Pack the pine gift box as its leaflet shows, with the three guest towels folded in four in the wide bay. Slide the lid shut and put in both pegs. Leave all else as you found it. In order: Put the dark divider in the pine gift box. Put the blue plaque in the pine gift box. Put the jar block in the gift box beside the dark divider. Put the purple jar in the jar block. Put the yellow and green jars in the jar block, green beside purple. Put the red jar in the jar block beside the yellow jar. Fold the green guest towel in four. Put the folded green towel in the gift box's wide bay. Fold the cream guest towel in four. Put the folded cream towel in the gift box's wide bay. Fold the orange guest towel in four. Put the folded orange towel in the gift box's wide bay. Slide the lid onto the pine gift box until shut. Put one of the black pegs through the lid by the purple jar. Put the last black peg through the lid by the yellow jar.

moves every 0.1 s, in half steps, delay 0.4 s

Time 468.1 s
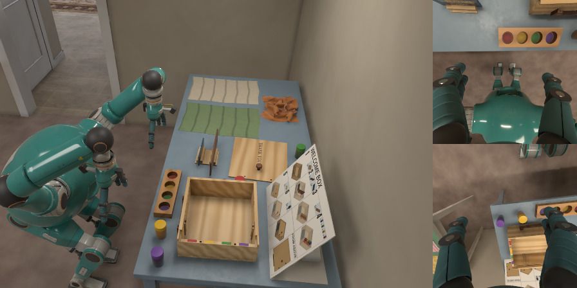C540 R428709427500600500513500599126t500425646i512574647m488574647e363686413 L447713520501600499486499401126t500575645i512426647m488426647e436691584

hold
R500494500 L500494500
R498482500e502490494 L498482500e494482500
R496468500e499474492 L496468500e490466501
R496458500500500498500e496460500 L496456500500500498500e490456501
R498448500e497452512 L498450500e488456495
R500450500e497452514 L500450500e490456495
R500458500e499456508 L502456500e492458497
R502462500e500460502 L502462500e492460501
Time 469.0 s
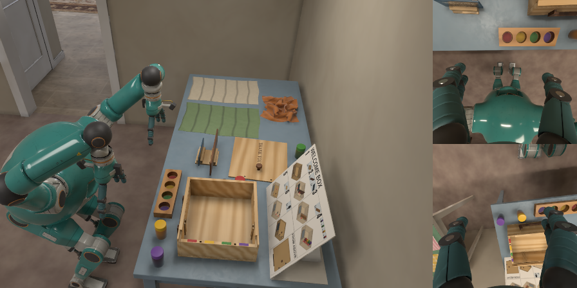C540 R427703427500600500513500599126t500425646i512574647m488574647e364683413 L447707520501600499486499401126t500575645i512426647m488426647e435687584

R502460500e500460504 L502462500e492460499
R500458500e499458508 L500458500e492460499
R500458500e499458508 L500460500e492460499
R500462500e500460504 L500462500e492460499
R502464500e502462504 L502464500e494462498
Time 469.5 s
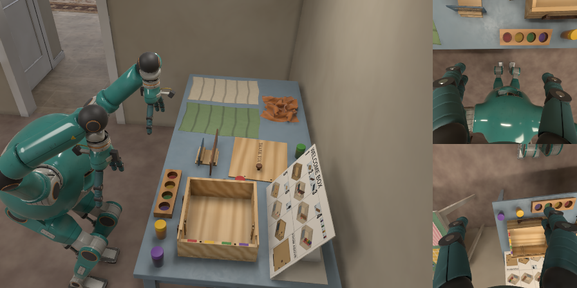C540 R427691427501600500513500599126t500425646i512574647m488574647e363671415 L447695520501600499486500401126t500575645i512426647m488426647e432675583

R504470500e504468498 L502470500e496464500
R504484500500500502500e503476492 L504482500500500502500e498472504
L504496500
L502502500
hold
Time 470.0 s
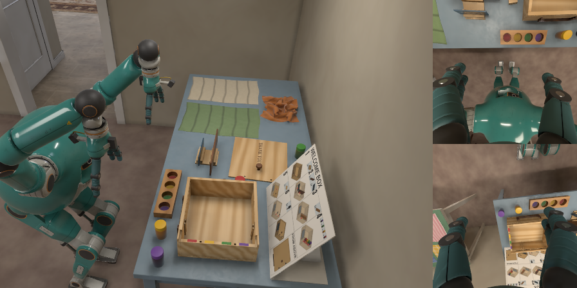C540 R428680427501600500513500599126t500425646i512574647m488574647e363660417 L447684520501600499486500401126t500575645i512426647m488426647e430665583

hold
hold
hold
hold
hold
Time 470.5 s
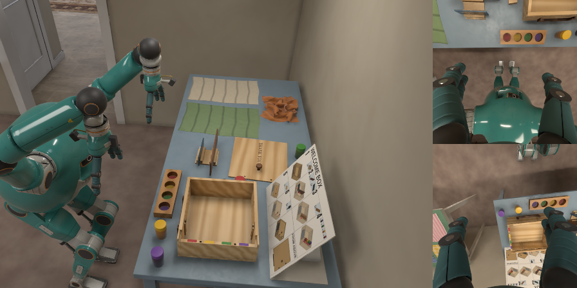C540 R428679427500600500513500599126t500425646i512574647m488574647e363657416 L447683520500600499486499401126t500575645i512426647m488426647e430661583

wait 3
B501499500
B505495500
B511489500
B518483500
B524477500
B528473499
B531469499
B534467500
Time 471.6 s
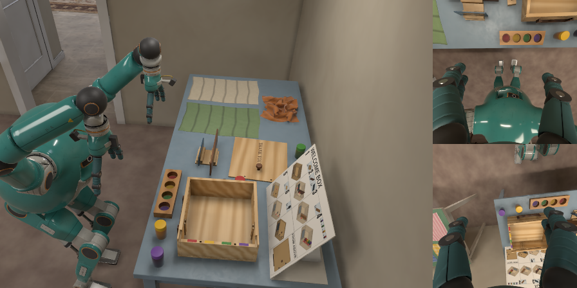C540 R429678425500600500513500599126t500425646i512574647m488574647e365657413 L449683518501600499486499401126t500575645i512426647m488426647e432661581

B536465500
B536465499
B535466499
B533468500
B530471500
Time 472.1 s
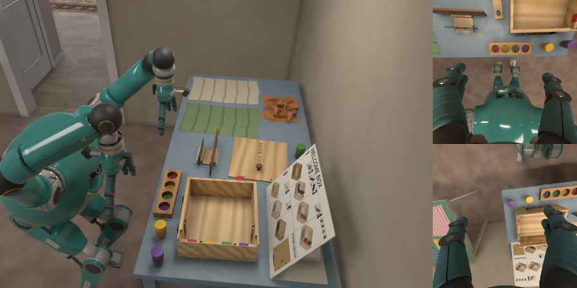C540 R443679407500600500513500599126t500425646i512574647m488574647e379657396 L462683500501600499486499401126t500575645i512426647m488426647e445661563

B526474500
B522479499
B516484499
B510490500
hold
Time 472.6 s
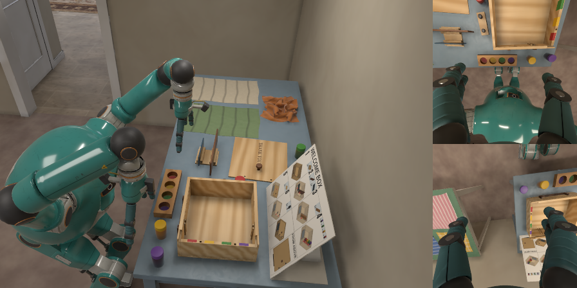C540 R459679386500600500513500599126t500425646i512574647m488574647e394657375 L479683479500600499486500401126t500575645i512426647m488426647e462661542

hold
hold
hold
hold
L502504506500504500500t500499500i500501500m500501500
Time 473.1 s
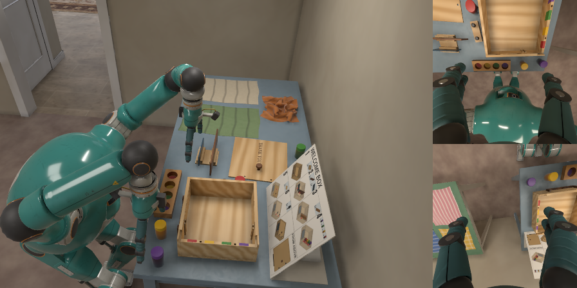C540 R466679377500600501513500599126t500425646i512574647m488574647e401657367 L485683470500600500486500401126t500575645i512426647m488426647e468661534

L503510518500510500500t500494502i500505502m500505502
L506516530500516500500t500497500i500503500m500503500
L507520538500520500500t500493503i500506502m500506502
L510524547500526500500t500482504i500514503m500514503
L513528555500532500500t500495499i500504499m500504499
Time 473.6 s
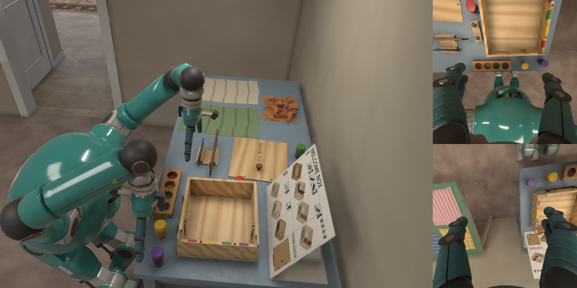C540 R465679378500600500513500599126t500425646i512574647m488574647e401657367 L485683471501600499484500401126t500575645i512426647m488426647e468661535

L513532561500534502500t500498499i500499499m500499499
L513532561500534502500t500496500i500504500m500504500
L513532561500534500500t500501498i500501499m500501499e497528558
L513532563500534500500t500497498i500508499m500508499e489520559
L513534563502534500500t500495497i500507498m500507498e487522557
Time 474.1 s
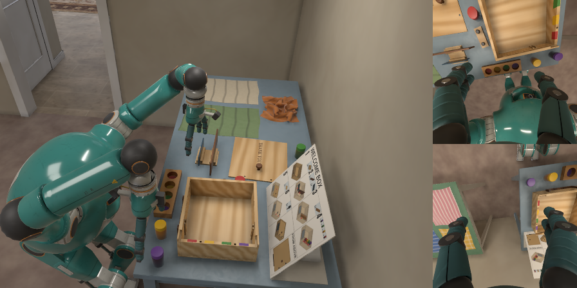C540 R465679378500600500513500599126t500425646i512574647m488574647e401657367 L488689482501600499463500407105t500560649i512438649m488438649e471667546

L513534561500536500500t500495499i500508499m500508499e484522555
L513534561500536502500t500492499i500503499m500503499e482522554
L513532561500534502500t500493500i500507500m500507500e482522550
L513532561500534500500t500493500i500505500m500505500e476518550
L513532561500534500500t500493500i500509500m500509500e472516548
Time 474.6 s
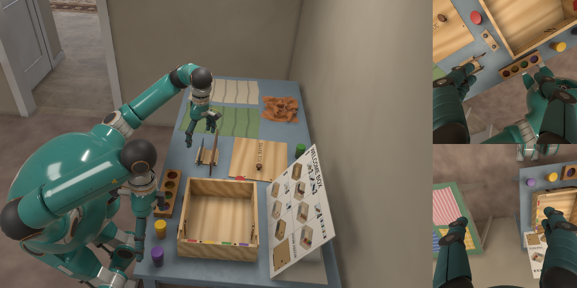C540 R465679378500600500513500599126t500425646i512574647m488574647e401657367 L491698499501600499436500423100t500559646i512442647m488442647e469674562

L513532561502534500500t500493500i500505500m500505500
L513532561500536500500t500493500i500508500m500508500
L513532561500536500500t500494500i500505500m500505500
L513532561500534500500t500494500i500508500m500508500
L513532561500534500500t500494500
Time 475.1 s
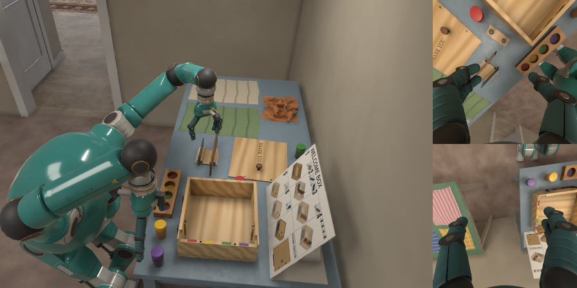C540 R465679378500600500513500599126t500425646i512574647m488574647e401657367 L495707516500600499414500449081t500549646i512451647m488451647e463680577

L513534563500536500500t500493500i500508500m500508500
L513536561502536500500t500497500i500502500m500502500
L513538559502534500500t500488498i500510499m500510499
L514546553500526500500t500495500i500505500m500505500
L516556547500518500500t500495500i500509500m500509500
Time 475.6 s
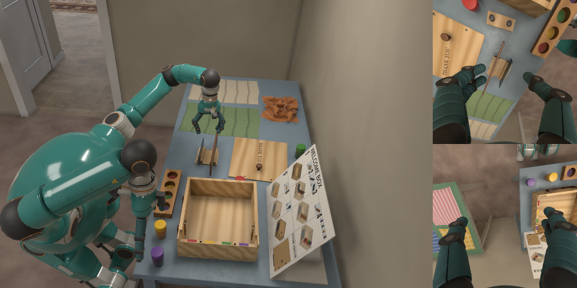C540 R465679378500600500513500599126t500425646i512574647m488574647e401657367 L499716533500600499402500479062t500540646i512461647m488461647e456687587

L513558537500514500500t500497501i500504500m500504500
L512552527500510500500t500496500i500505500m500505500
L510540519t500495500i500504500m500504500
L505528514500502500500t500493498i500506499m500506499
L502514506t500498500i500502500m500502500
